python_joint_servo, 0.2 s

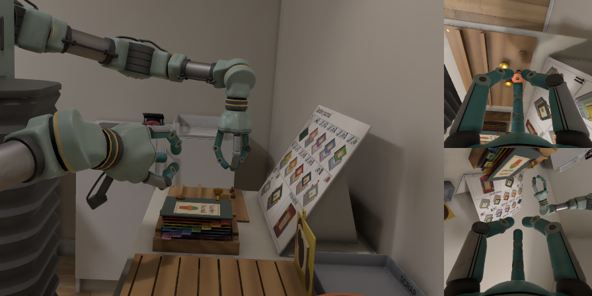R joints 18 58 -44 137 38 -26 -7, 423 -100 998, 59 78 -22, -36 50 79, 17, tips 0 -16 146, 14 8 147, -14 8 147. L joints 75 40 -79 63 -133 104 22, 600 354 890, 0 0 -100, 84 54 0, 16, tips 0 15 146, 14 -9 146, -14 -8 146. Torso joints 401. Base. Camera 414 -905 1168, 12 98 -18, 99 -11 6
right.servo_j([0.313, 1.013, -0.760, 2.388, 0.669, -0.452, -0.127])
right.gripper.move(0.017)
right.move_thumb(0.000, -0.016, 0.146)
right.move_index(0.014, 0.008, 0.147)
right.move_middle(-0.014, 0.008, 0.147)
left.servo_j([1.308, 0.707, -1.374, 1.106, -2.329, 1.814, 0.384])
left.gripper.move(0.016)
left.move_thumb(0.000, 0.015, 0.146)
left.move_index(0.014, -0.009, 0.146)
left.move_middle(-0.014, -0.008, 0.146)
torso.move(0.401)
base.move(0.000, 0.000, 0.000)

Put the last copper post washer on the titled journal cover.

right.move_thumb(0.000, -0.016, 0.147)
left.servo_j([1.341, 0.705, -1.356, 1.247, -2.374, 1.915, 0.673])
left.gripper.move(0.001)
left.move_thumb(0.000, 0.010, 0.144)
left.move_index(0.008, -0.004, 0.143)
left.move_middle(-0.008, -0.004, 0.143)
